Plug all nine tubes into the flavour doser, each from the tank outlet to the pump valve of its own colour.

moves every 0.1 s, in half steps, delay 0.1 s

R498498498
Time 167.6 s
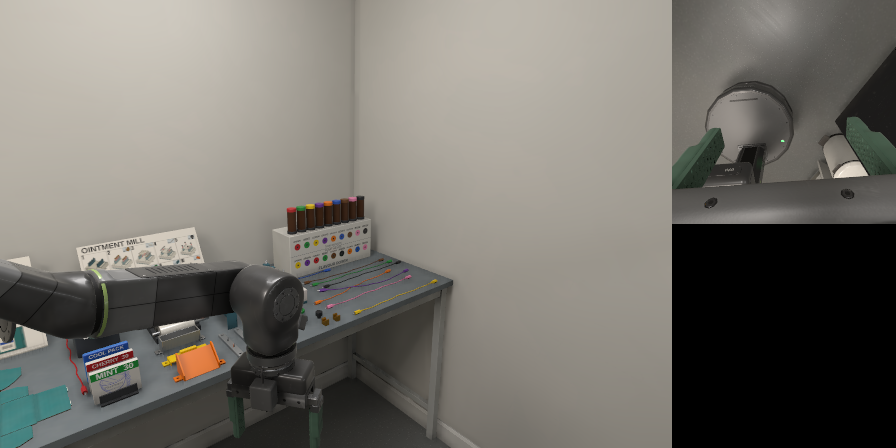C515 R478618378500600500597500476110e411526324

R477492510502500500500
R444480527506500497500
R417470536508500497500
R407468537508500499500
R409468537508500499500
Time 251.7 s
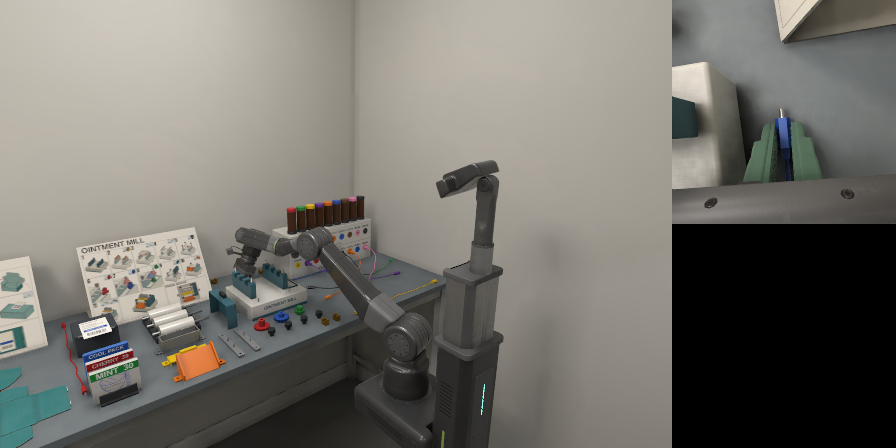C515 R397676642462589475445500584012e484609590

R510392507499512504500
R513392507497514506500
R517392506496514507500
R525392506497514508500
R532396508496514510500
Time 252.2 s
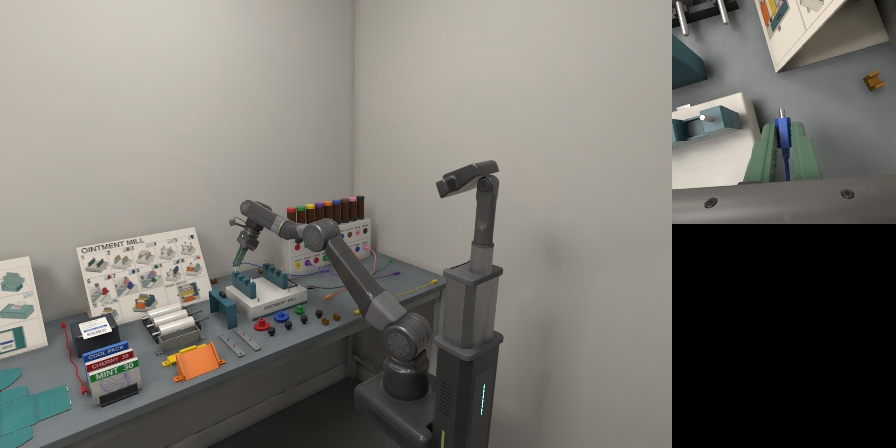C515 R400646644455587479457500590012e490600588

R541400505496514510500
R548404504497514508500
R559408504498514507500
R568414501497514506500
R572420500497514506500
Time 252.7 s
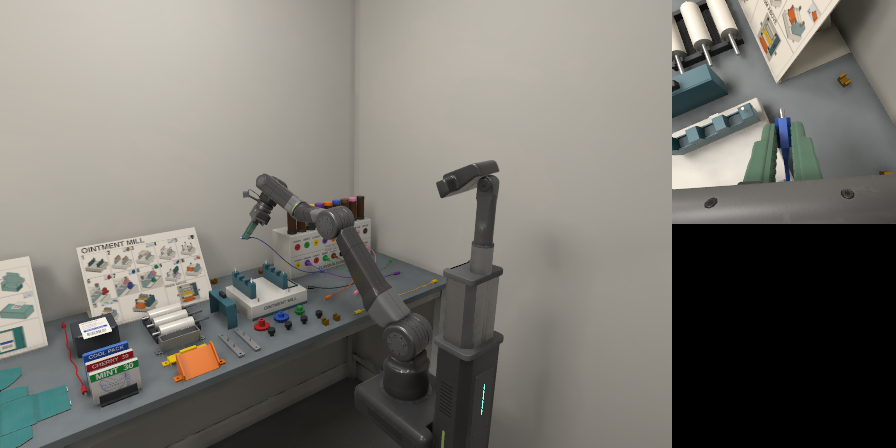C515 R412619646446582483470499595012e502588584

R575422500498514507500
R576424501498514507500
R576424501498514507500
R576424501498514507500
R576424501500514508500
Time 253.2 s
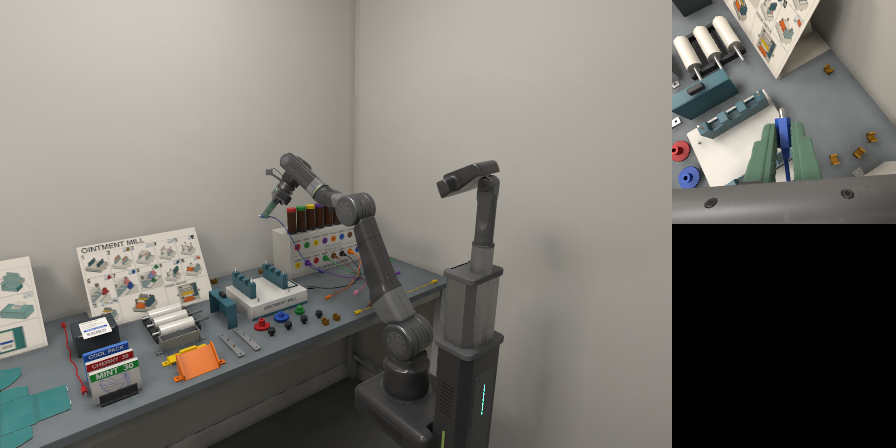C515 R432598646438578490483500599012e519575577

R576424501498514510500
R576424501498512513500
R579428504500514514500
R583432505500514511500
R589440508500514508500
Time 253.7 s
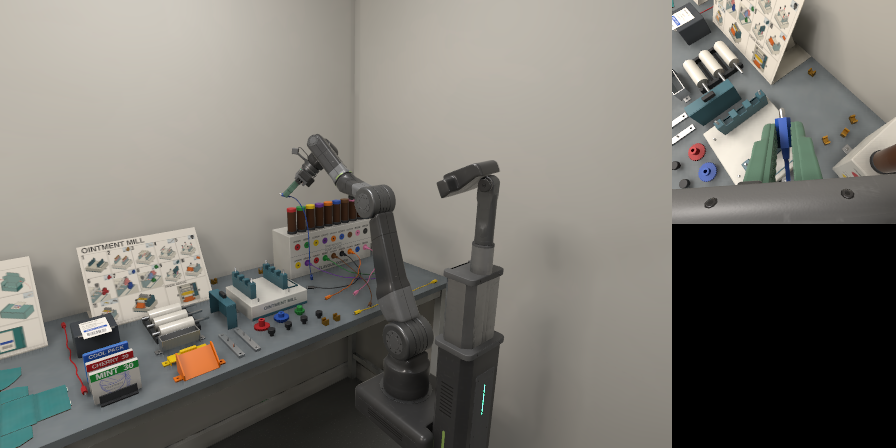C515 R456575648429570499498500600012e536567568

R593452513500514508500
R599460516500514508500
R602468518500514506500
R602478521500514503500
R603486523501514501500
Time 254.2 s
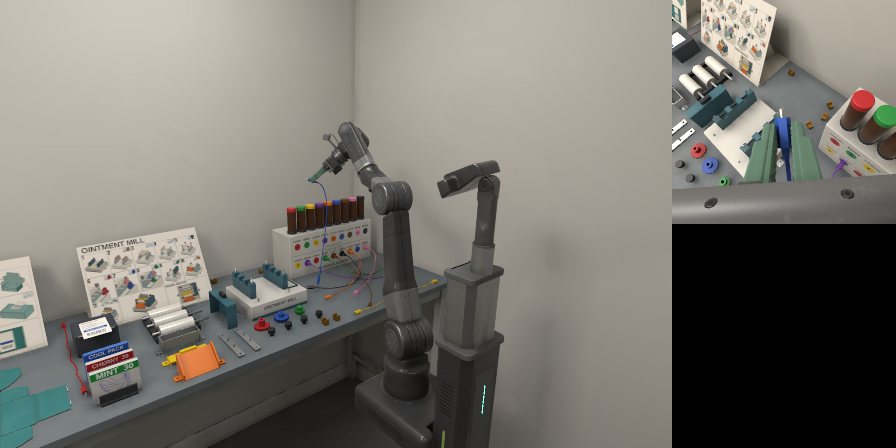C515 R480564652424565508510500599012e545564564

R603492526501514501500
R603492526501514501500
R603492526500514500500
R604494527500514500500
R604496527500514500500
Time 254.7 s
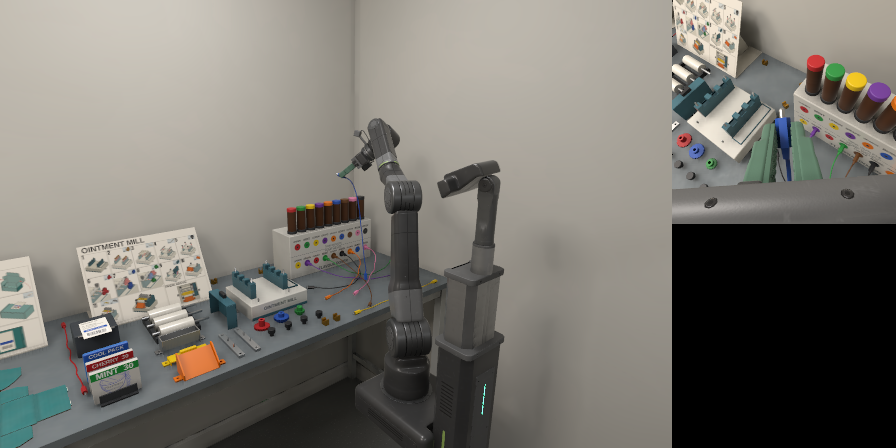C515 R509561659425564518524500597012e553563563

R603500528500514500500
R597512534500514497500
R590532541499514493500
R570556546496514490500
R549574550495516486500
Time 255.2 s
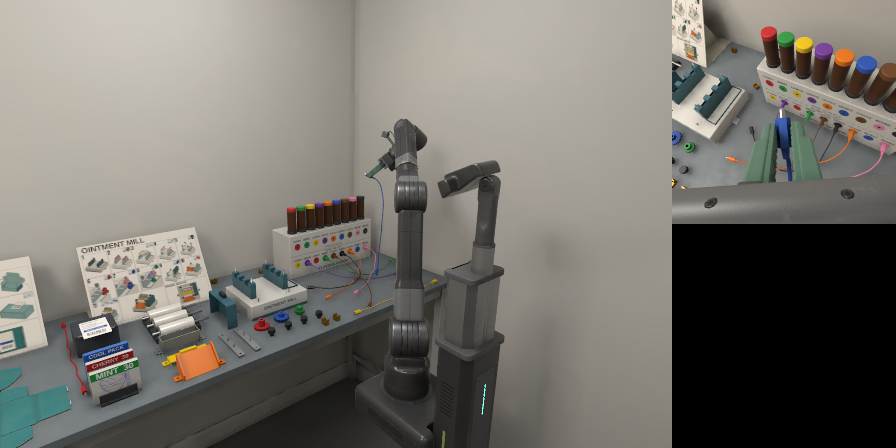C515 R539566670430566529538500593012e560565570

R523588550493516484500
R505594548493514484500
R497598545492514483500
R492596544492514483500
R491596542492514483500
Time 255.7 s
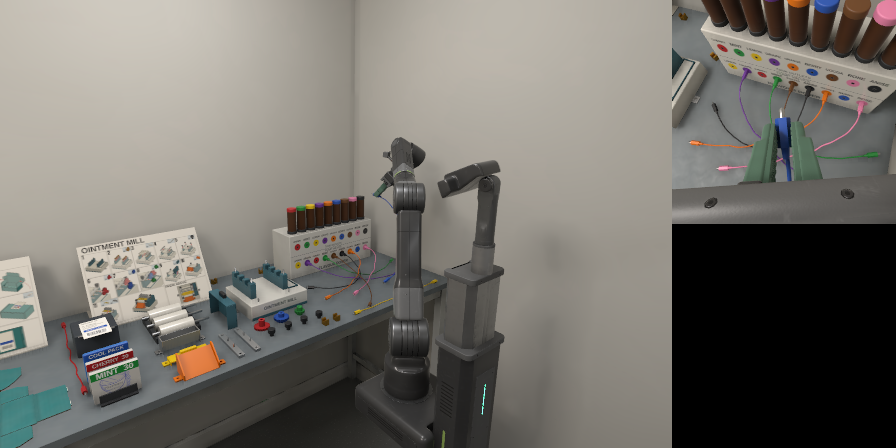C515 R544589683443576532549500587012e559567575

R491596542490514484500
R491596542490514484500
R492596544490516484500
R489594544490516487500
R491586539494514491500
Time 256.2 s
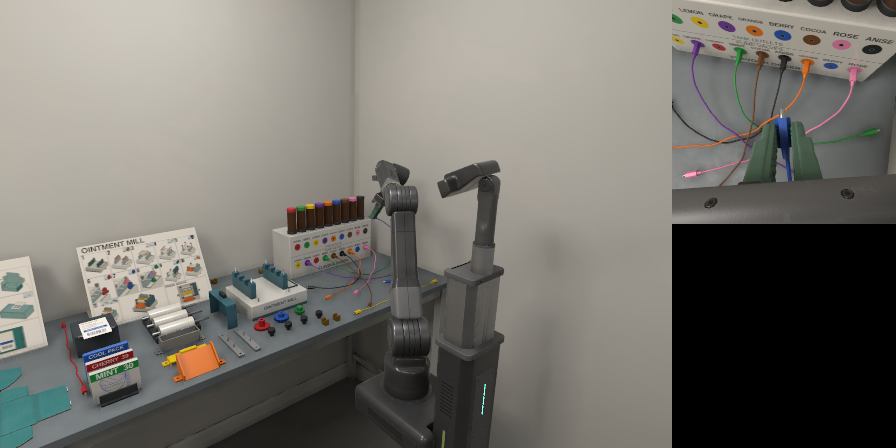C515 R542617696460586530561500580012e554572585

R494552523497508494500
R499514504
hold
hold
hold
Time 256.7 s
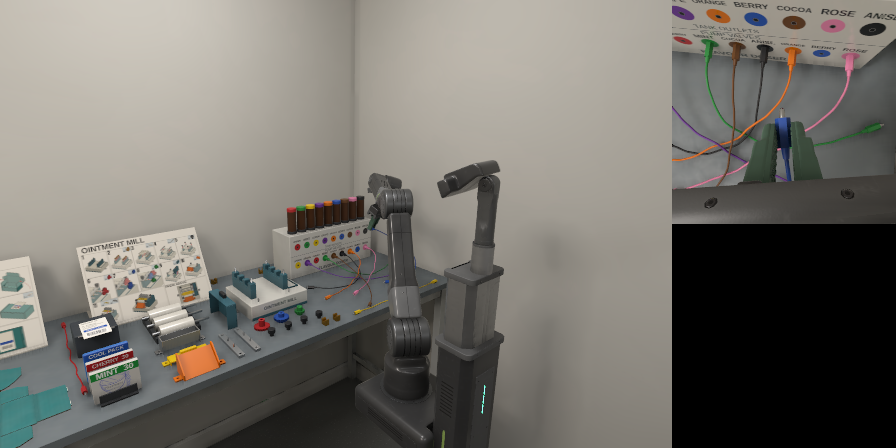C515 R540629702466589530566500575012e552575591

hold
R497498494
hold
R497496494
hold
hold
